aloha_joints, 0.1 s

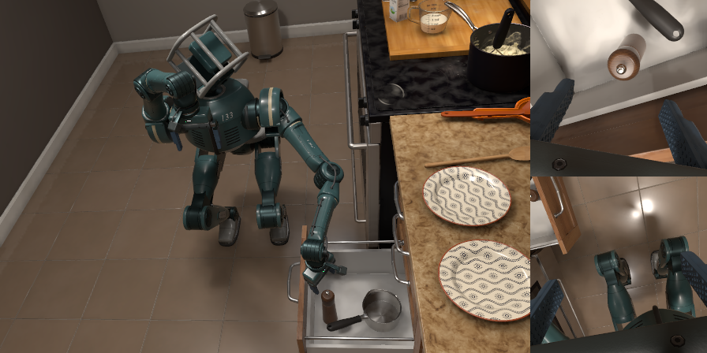R joints 151 -15 -135 39 -11 110 -138, 414 45 964, 0 0 -100, 0 -100 0, 110. L joints 60 38 -57 57 60 -97 -114, 539 376 454, -16 9 -98, 78 -59 -18, 80. Torso joints 25. Camera 1474 470 1830, -72 -17 -68, -9 98 -15
[1.045, 0.661, -1.001, 0.990, 1.056, -1.701, -1.997, 0.73, 2.634, -0.260, -2.360, 0.678, -0.195, 1.919, -2.411, 1.00, 0.025]

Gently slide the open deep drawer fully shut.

[1.126, 0.578, -1.076, 0.939, 0.981, -1.750, -2.085, 0.73, 2.635, -0.260, -2.360, 0.679, -0.195, 1.918, -2.411, 1.00, 0.025]
